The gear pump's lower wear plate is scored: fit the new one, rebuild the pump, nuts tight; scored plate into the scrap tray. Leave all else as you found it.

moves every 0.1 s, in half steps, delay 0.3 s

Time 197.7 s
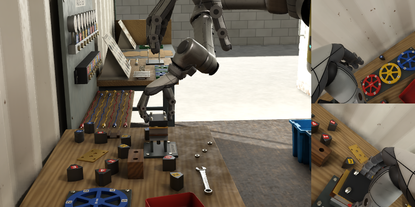C514 R502595569500600500400500499057t512512634i525585636m506585635r488585632e553504645 L515520429500600500600500500104t509510633i525388635m506387635r489387631e602472366

R502494501t503534493i499483497m500489498
R499486502t503534492i499481496m500487497r500494499
R500474500499500502500t503534492
R502462501t503534492
R504454502t503535492i499482497e504464502
R504452500t503535492
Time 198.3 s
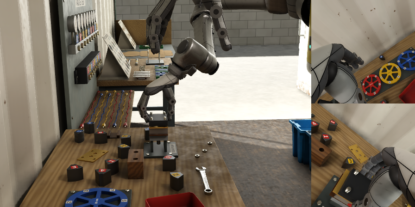C514 R502594569500600500400500499053t513515634i525584635m507584635r489585631e553503645 L515520429500600500600500500104t509510633i525388635m506387635r489387631e602472366

R513458510t503535492
R533468529t503535492
R558478553t503535492
R580488573t503535492
R582498577t503535492
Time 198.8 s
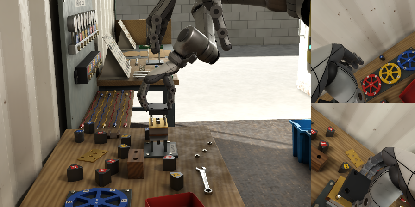C514 R503584570500600500400500499053t513515634i525584635m507584635r489584631e558496649 L515520429500600500600500500104t509510633i525388635m506387635r489387631e602473366

R570506565t503535492e574474536
R558512553t503535492e543452512
R550524545t503535492e530460506
R545558541t503535492
R540592534t503535492
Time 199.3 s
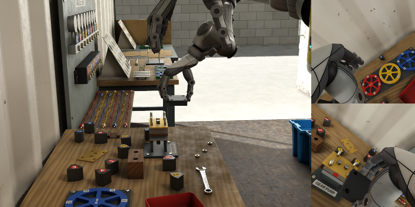C514 R520583586499600500400499499053t513515634i525584635m507584635r489584631e576492660 L516520429500600500600500500104t509510633i525388635m506387635r489387631e602473366

R524612521t503535492
R509608508t503535492e471586492
R503590499t503535492
R501566498t503535492
R501540498t503535492
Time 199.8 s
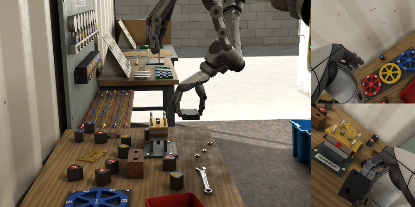C514 R530605596499600500400499499053t513515634i525584635m507584635r489584631e578502661 L515520429500600500600500500104t509510633i525388635m506387635r489387631e602473366

R504524500t503535492
Rt503535492
Rt503535492
Rt503535492
Rt503535492
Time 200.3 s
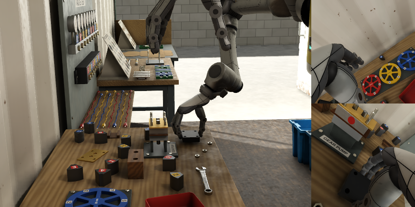C514 R530619596500600500400500499053t513515634i525584635m507584635r489584631e575511660 L515520429500600500600500500104t509510633i525388635m506387635r489387631e602473367

R501500498t502523496i499488498m500492498r500497500
Rt500506500i500497500m500498500r500499500
R502498501t500499500i500501500m500501500r500501500
hold
Ri500501500m500501500r500501500
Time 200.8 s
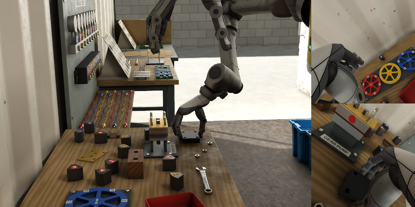C514 R530619595500600500400500499055t512513634i525584636m507585636r489585632e575511660 L515520429500600500600500500104t509510633i525388635m506387635r489387631e602473367

Rt500500499i500501500m500501500r500501500
Rt500497500i500504500m500504500r500504500
Rt499494500i500507500m500507500r500507500
Rt499493500i500509500m500509500r500509500
Rt499496500i500506500m500506500
Rt500499500
Rt500501500
hold
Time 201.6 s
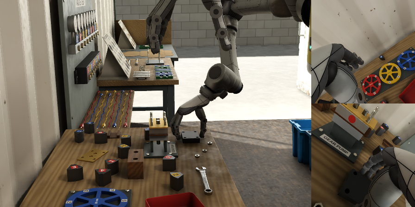C514 R530619596500600500400500499069t511507634i525593636m507593636r489593632e575511660 L515520429500600500600500500104t509510633i525388635m506387635r489387631e602473367

hold
R503492499
R503472499
R502446501e510460507
R502416501e522438509
R501396498e530428511
R496384494e537422511
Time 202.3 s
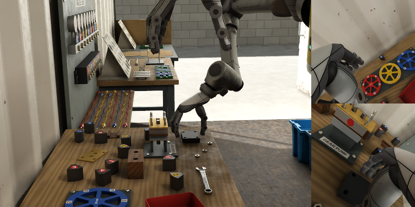C514 R530616596500600500400500499073t511506634i525595636m507595635r489596632e576510660 L515520429500600500600500500104t509510633i525388635m506387635r489387631e602473367

R482390481e517432501
R454426454
R426464429
R410488416
R409498413e384506431
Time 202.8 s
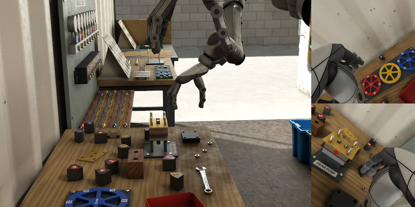C514 R526588591499600500400499499073t511506634i525595636m507595635r489596632e580491661 L516520429500600500600500501104t509510633i525388635m506387635r489387631e602472366

R417504419
R434514435
R466538463
R491558490
R503560503e487546490
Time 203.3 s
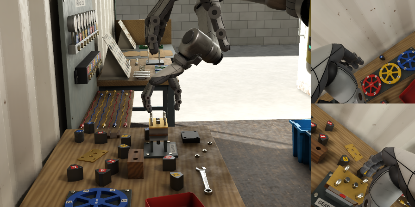C514 R503588570501600500400501499073t511506634i525595636m507595635r489596632e553493645 L515520429500600500600500500104t509510633i525388635m506387635r489387631e602472367

R505546504e490532493
R503524503
hold
hold
hold
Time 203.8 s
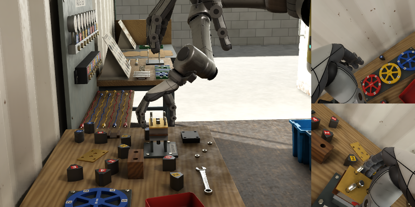C514 R502601569500600500400500499073t511506634i525595636m507596635r489596632e549503642 L515520429500600500600500500104t509510633i525388635m506387635r489387631e602472366

hold
Rt500501500m500499500
Rt501504500i499496500m500496500r500496500
Rt501505500m500495500r500495500
Rt501505500i500496500m500495500
Rt501505500i500496500m500495500r500495500
Rt501504500i500495500m500495500r500495500
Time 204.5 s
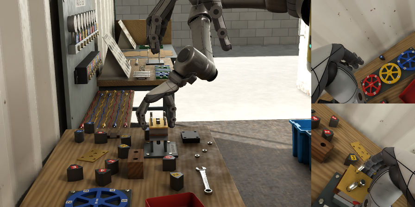C514 R502601569500600500400500499066t512509634i525592636m507592635r489593632e549503642 L515520429500600500600500500104t509510633i525388635m506387635r489387631e602472366

Rt501504500i500495500m500495500r500495500
Rt500499500i500495500m500495500r500495500
Ri500495500m500499500r500495500
Rt500508499m500498499r500499500
Rt502523497i499491498m500495498r500498499
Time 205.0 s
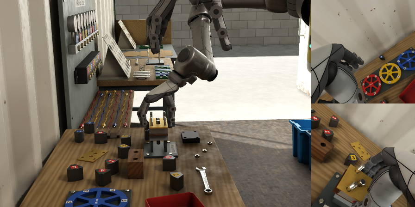C514 R502601569500600500400500499057t512513634i525587636m507586636r489586632e549503642 L515520429500600500600500500104t509510633i525388635m506387635r489387631e602472366

Rt503534493i499485497m499491498r500496499
Rt503534493i499483497m499491498
R502490501t503534492i499481497m499489498
R502480501t503534493
R500466500t503534492
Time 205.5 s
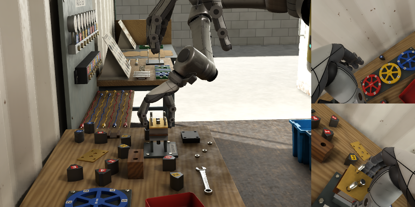C514 R502601569500600500400500499053t513515634i525585635m506585635r489585631e549503642 L515520429500600500600500500104t509510633i525388635m506387635r489387631e602472366

R503454499t503534492
R503450499t503534492
R503452499t503534492m500489498e506464502
R502454501t503534492e504462500
R501454503t502534492
